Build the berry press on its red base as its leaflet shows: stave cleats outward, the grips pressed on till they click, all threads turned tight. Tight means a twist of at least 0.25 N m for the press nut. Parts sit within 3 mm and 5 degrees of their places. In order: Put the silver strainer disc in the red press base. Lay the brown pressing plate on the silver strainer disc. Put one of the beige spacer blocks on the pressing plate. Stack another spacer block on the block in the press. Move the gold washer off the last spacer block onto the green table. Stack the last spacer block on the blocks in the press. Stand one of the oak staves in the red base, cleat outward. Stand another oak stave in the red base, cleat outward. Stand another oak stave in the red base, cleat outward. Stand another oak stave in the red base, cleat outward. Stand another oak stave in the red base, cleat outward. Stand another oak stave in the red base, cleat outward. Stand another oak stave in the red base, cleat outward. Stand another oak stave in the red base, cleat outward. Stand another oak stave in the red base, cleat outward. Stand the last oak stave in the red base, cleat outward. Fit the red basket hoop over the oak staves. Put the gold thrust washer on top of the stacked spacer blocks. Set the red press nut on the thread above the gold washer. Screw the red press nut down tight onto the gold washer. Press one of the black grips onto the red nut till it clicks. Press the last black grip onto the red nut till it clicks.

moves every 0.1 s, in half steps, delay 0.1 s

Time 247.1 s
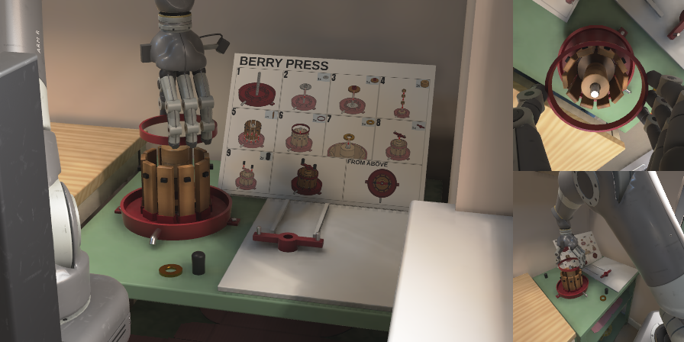C522 R461632626500600500534499406142t500414676i530573678m500579679r470572678e410540544

R498544499
R501518498
hold
R500496500
hold
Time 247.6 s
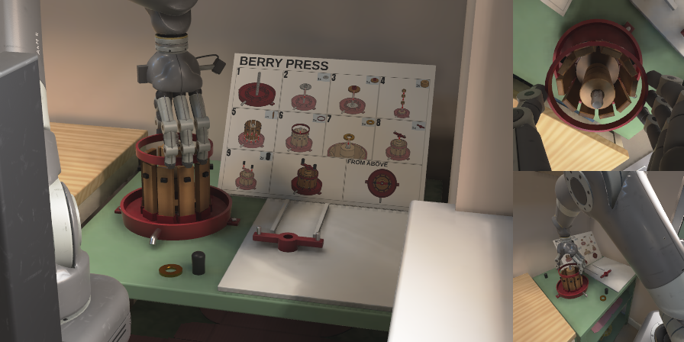C522 R461637626500600500534500406142t500414676i530573678m500579679r470572678e409541546

R500500500
R501502498
R503506499
R503510499
R500514500
R498516499
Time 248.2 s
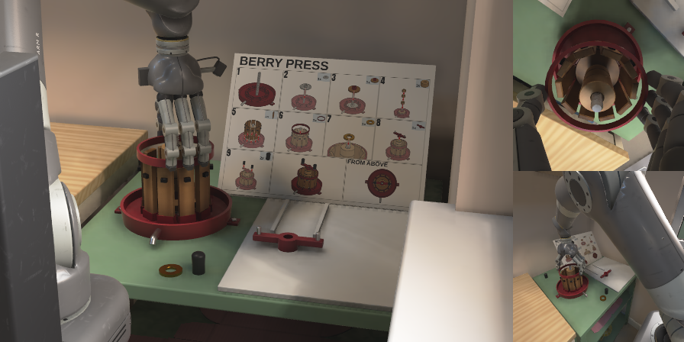C522 R461639626500600500534500406142t500414676i530573678m500579679r470572678e409541547

R501516498
R501516498
R500512500
R499508502
R500504500
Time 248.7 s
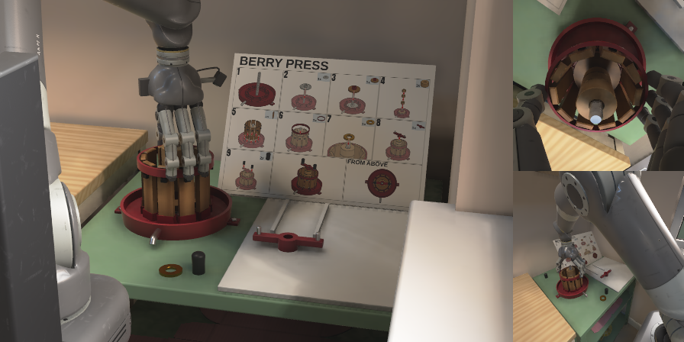C522 R461644626500600500534500406142t500414676i530573678m500579679r470572678e409542548

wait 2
R500500500t500510503i500494501m500497501r500494501
Rt500509503i500496501m500498501r500497501
Rt500505503i500510500m500502501r500513499
Rt500498501i500525495m500505500r500528494
Rt500494500i500541485m500508499r500543483
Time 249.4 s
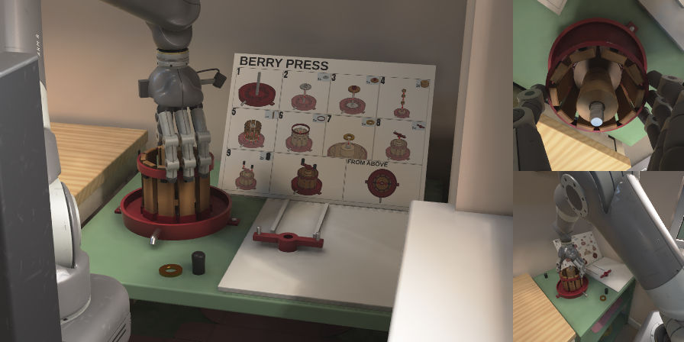C522 R461644626500600500534500406144t500416677i530579678m500583679r470580678e409542548

Rm500507499r500532485
Rt500497500i500521488r500519488
Rt500497499i500511492r500510492
Ri500508493r500507494
hold
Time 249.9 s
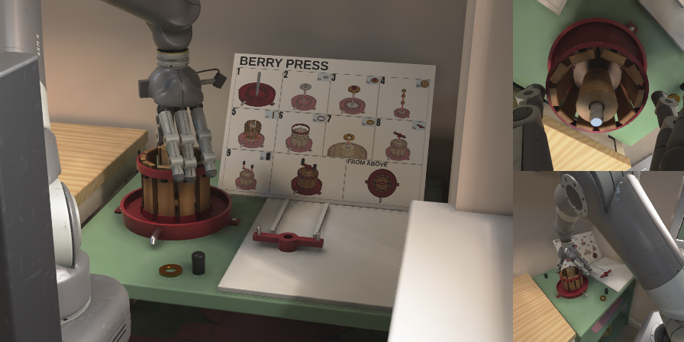C522 R461644626500600500534500406153t500408676i530621660m500591678r470621659e409542548

R500486500
R500462500
R500432500
R500408500
R501424498
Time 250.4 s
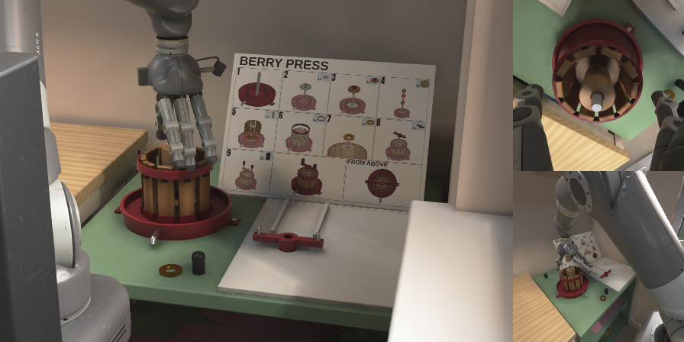C522 R461633626500600500534500406153t500407676i530624657m500590678r470624657e410539544

R501466498
hold
hold
R499500497t500501500m500499500
R498498487t500509500m500490500
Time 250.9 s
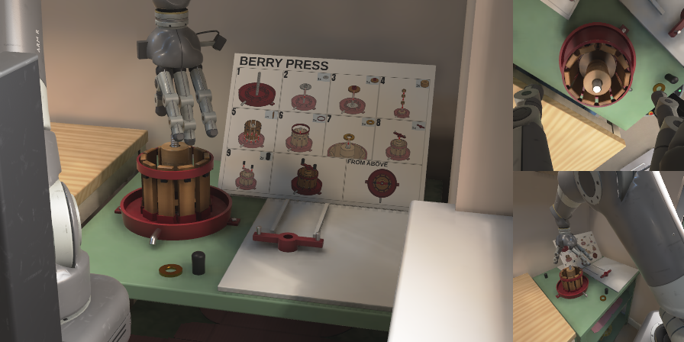C522 R461626625500600500534500406153t500407676i530624657m500590678r470624657e411538542

R500496477t500512500m500488500
R501496471t500511500m500489500
R501498471t500509500m500489500
R500504469t500508500m500489500
R499506471497500501500t500506500m500489500
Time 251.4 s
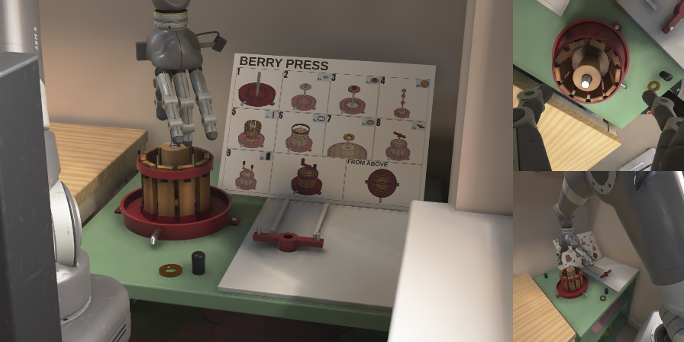C522 R461626619500600500534500406127t500422677i530624657m500573678r470624657e411534536

R500508472t500506499m500489500
R502510473t500507499m500489500e494492483
R501510471t500508500m500489500
R498512473t500509500m500489500
R500512472t500509500m500488499
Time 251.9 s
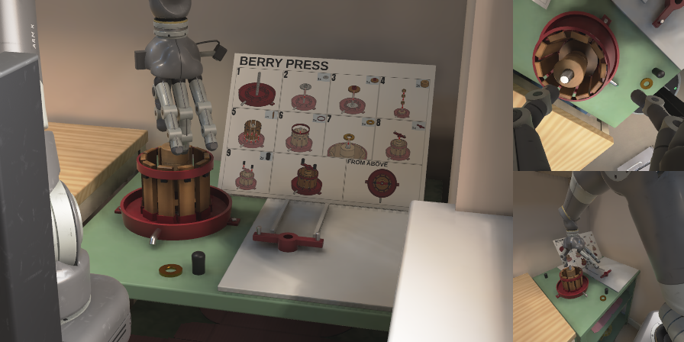C522 R461628611500600499534499406100t500432676i530624657m500556678r470624657e411532531

R500512472t500509500m500488493
R499514474t500509499m500488487
R501514475t500509500m500489484
R501514475498500499500t500509500m500496493
R499514474t500511495m500497495
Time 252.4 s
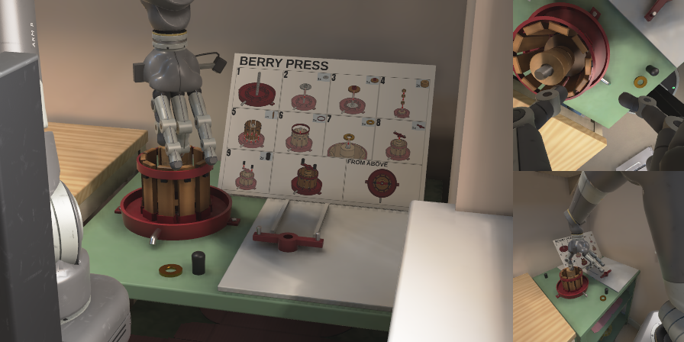C522 R461632604500600499534499406067t500445676i530624657m500535663r470624657e412529525

R499516474t500512490
R501516475t500512486
R501516475t500511489m500498498
R501516475t500510498i500498503m500490496r500497503
R500516477t500499499i500501500m500501500r500501500
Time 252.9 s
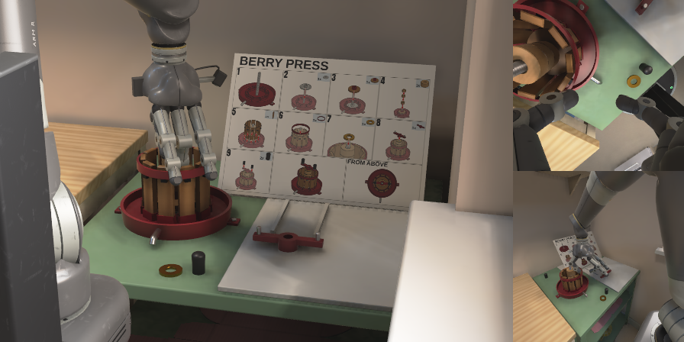C522 R461637597500600499534499406046t500464662i530624657m500532660r470624657e413527521

R500518477t500499496
R501518475t500498496
R500518477
R500518477498500499500t500499499
R500518477
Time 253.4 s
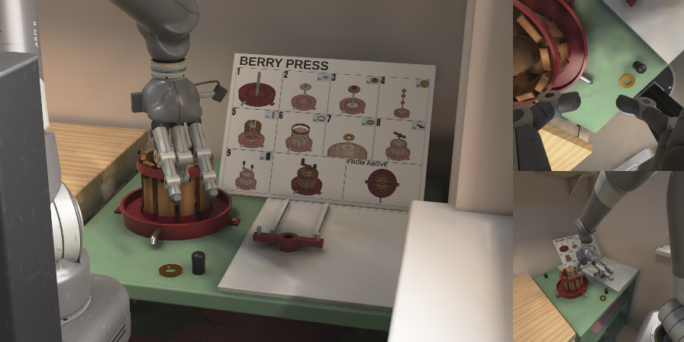C522 R461642590500600498534499406047t500464658i530625656m500534660r470625657e415526517

R500518477
R500518477
R500518477
R500520477
R499520478
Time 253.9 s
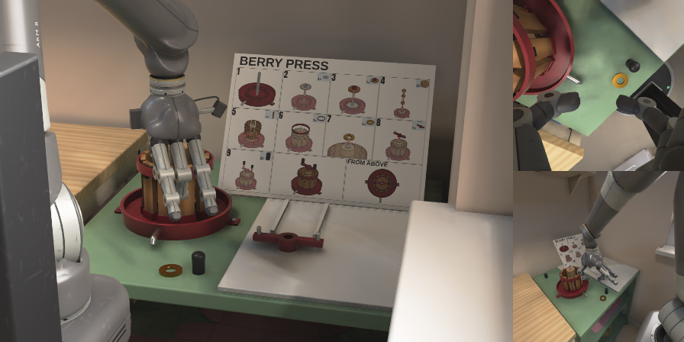C522 R462647584501600498534498406047t500464658i530625656m500534660r470625657e416525514

R501520479
R501520479
R501520479
R501522479
R501522479
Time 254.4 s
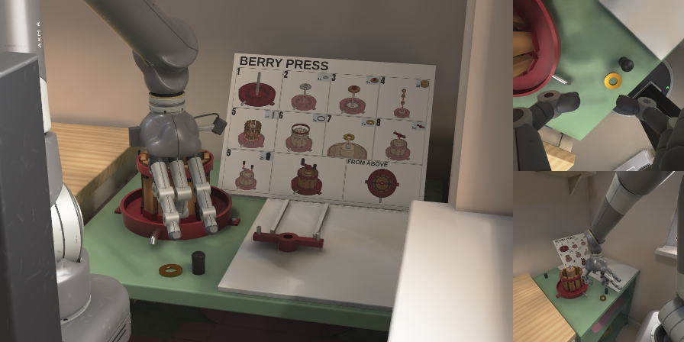C522 R462653578501600498534498406047t500464658i530625656m500534660r470625657e417525513

R500522481498500499500
R500522481
R500524481
R500524484
R500526484
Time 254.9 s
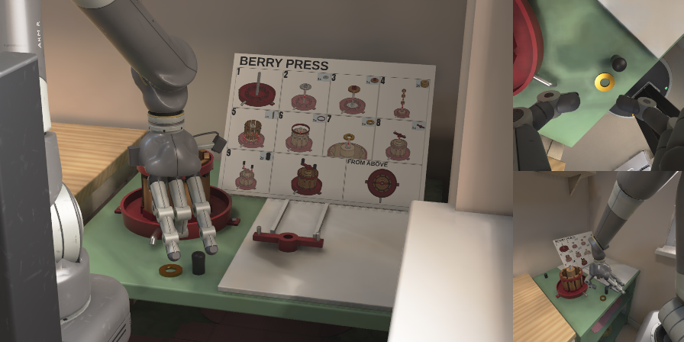C522 R462659573501600497534497406047t500464658i530625656m500534660r470625657e417525515

R501526487
R500526488
R501528491
R500526493
R500524496
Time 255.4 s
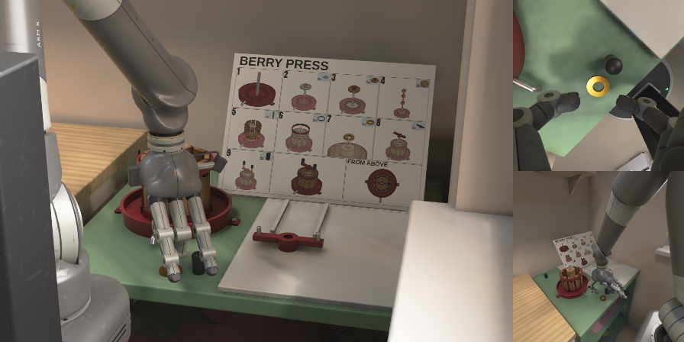C522 R462667569501600497534497406047t500464658i530625656m500534660r470625657e416527520

R499522497
R500520500
R500512500
hold
hold
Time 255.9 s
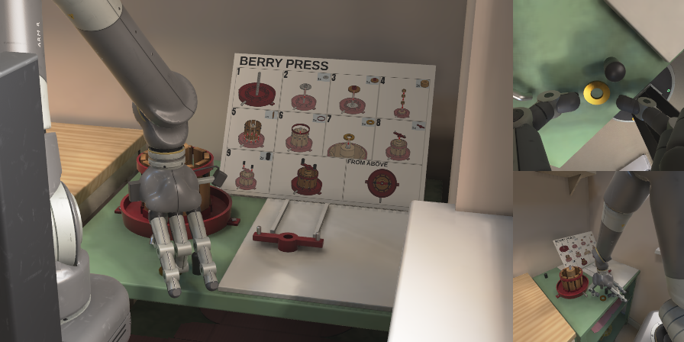C522 R462672569501600497534497406047t500464658i530625656m500534660r470625657e415528524

hold
R499508502t500503500m500496500
R499516502t500504500m500495500
R499514502m500495500
R500508500t500506500m500495500
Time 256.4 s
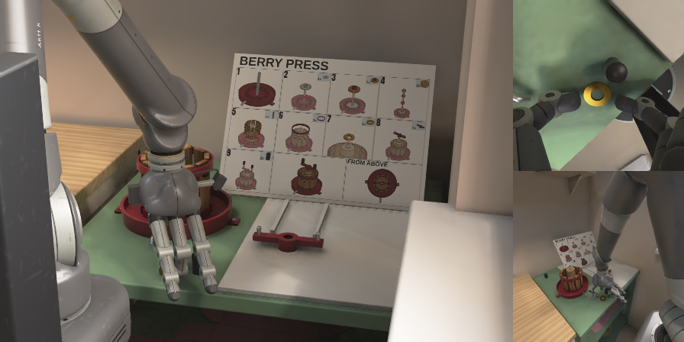C522 R461674569501600497534497406041t500466658i530625656m500530660r470625657e415529527

R500504500m500495500
R500502500t500505500m500495500
Rm500495500
R500500500t500499500m500499500
Rt500500499i500498502m500497498r500498502
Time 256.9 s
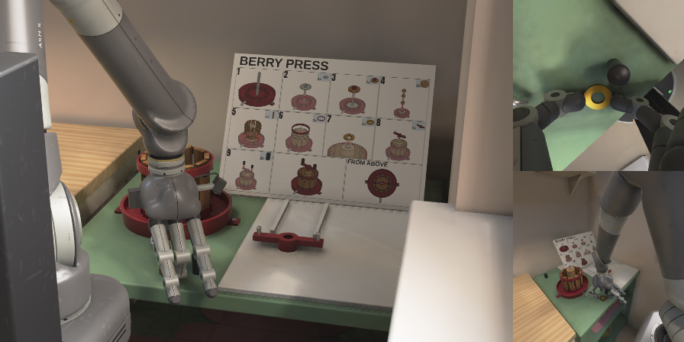C522 R461675569501600497534497406031t500471658i530625656m500525661r470625657e415530527

Rt500501499i500494505m500496498r500494505
Rt500503499i500492507m500495498r500492506
R500498500i500493506m500496499r500493506
R500486500i500493505r500492506
R499470502i500496503r500492506
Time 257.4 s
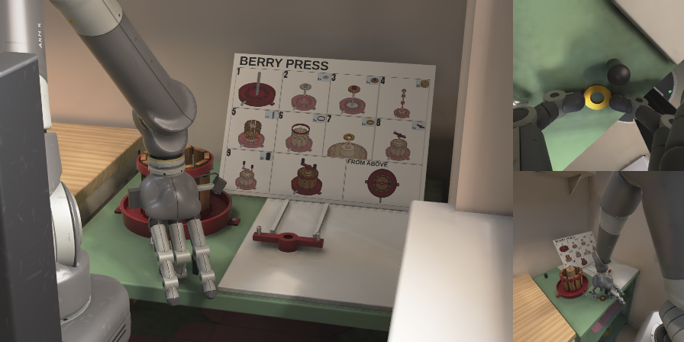C522 R461674569501600497534497406031t500470658i530617663m500524660r470617663e415529526

R500442512i500498502r500496503
R501420526i500496503r500497502
R501412545i500498501m500495498
R500414563
R499418576
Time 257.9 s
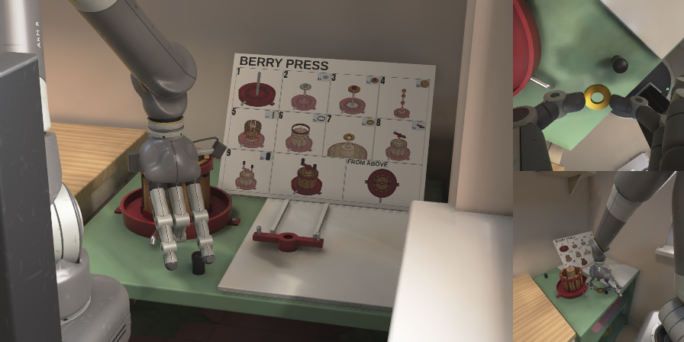C522 R461655577501600498534498406031t500471658i530608670m500524660r470610669e416525514

R499422579i500506496r500498501
R501428584
R500432589
R498438592r500498501
R499444595
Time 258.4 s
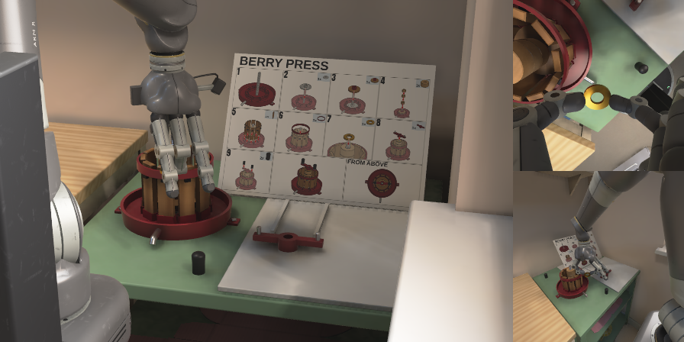C522 R461635599501600497534497406031t500471658i530613667m500524660r470607670e411529525

R499452599
R499466599
R500500582
R501528557
R499526529
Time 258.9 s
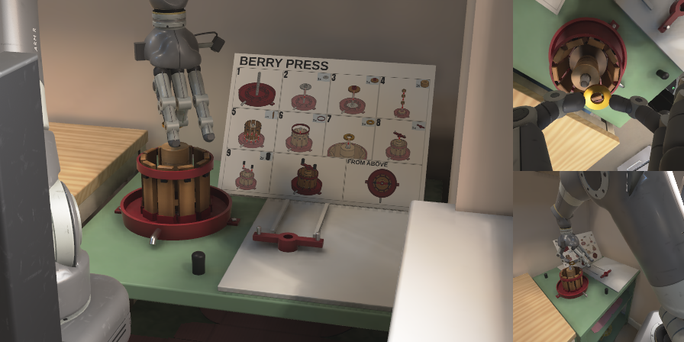C522 R461628623501600496534496406031t500471658i530614666m500524660r470606671e410540544

R499510509
hold
hold
R503504499
R504508500
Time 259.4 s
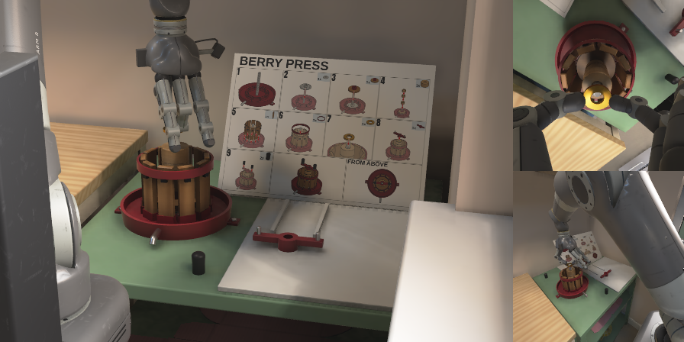C522 R461630626501600497534497406031t500471658i530614666m500524660r470606671e410540545

R503514499
R500516500
R500520500
R500524500
R500522500
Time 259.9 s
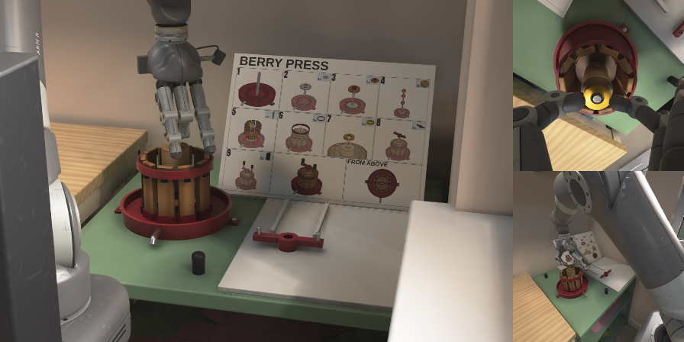C522 R461635626501600497534497406031t500471658i530614666m500524660r470606671e409541547

R500516500
R500508500
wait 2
Rt500502499m500498499
Rt500501500m500499500
R500498500t500498500m500502500
R501494498t500497500m500503500
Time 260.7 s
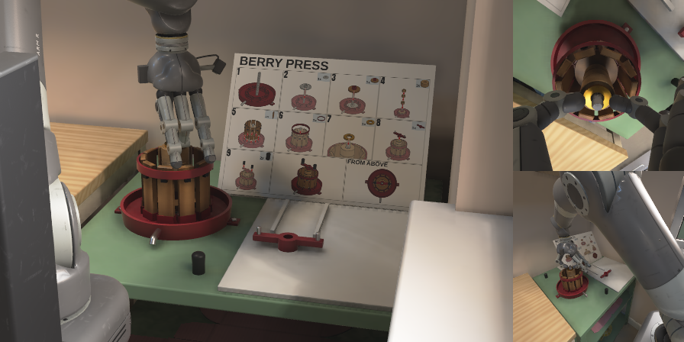C522 R461638626501600497534497406031t500471658i530614666m500524660r470606671e409542547

R501474498t500495500i500501499m500506500r500502499
R505454496498494499500t500493500i500506495m500509500r500510493
R523454481498472499500t500495500r500514490
R544466466500448500500i500505496r500513490
R562484455501430503500i500505496r500509493
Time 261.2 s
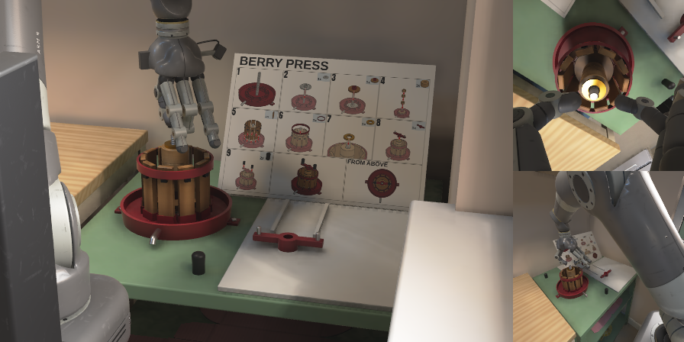C522 R464629623502600497548496412047t500464658i530615665m500534660r470617663e413538542

R567498451501424503500i500505496r500505496
R568510450500422500500i500505496r500503497
R566514449500422500500i500505496
R565520450500422500500i500505495
R564526452500424500500r500501499
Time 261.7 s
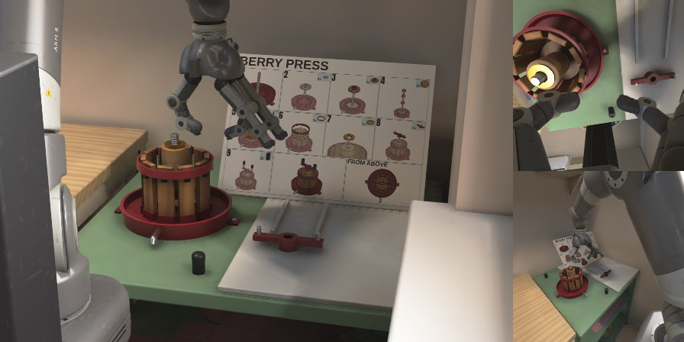C522 R483630609502600499594498467048t500463658i530621661m500535660r470624657e425532534

R562530451499424502500i500505496
R561532453499422502500i500505496
R562536455500422500500
R559542456500422500500
R555550458500422500500
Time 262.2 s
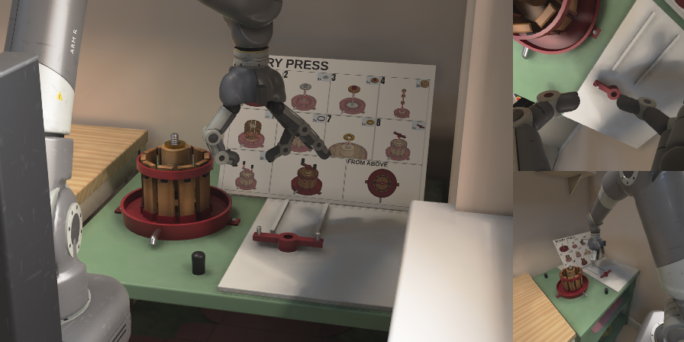C522 R500640597501600500591499541048t500463658i530624658m500535660r470624657e436532532

R550556463500422500500e536512510
R543564467500422500500
R534568474500426500500
R523574481500438500500
R510572492500452500500
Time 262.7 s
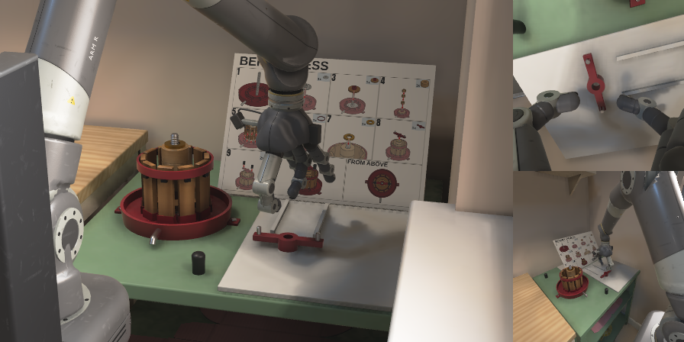C522 R512657588500600500541500591048t500463658i530625657m500535660r470624657e447537536

R504544498500474500500
R500514500
R500498500501500498500
R498498499
R500504500t500504500m500496500
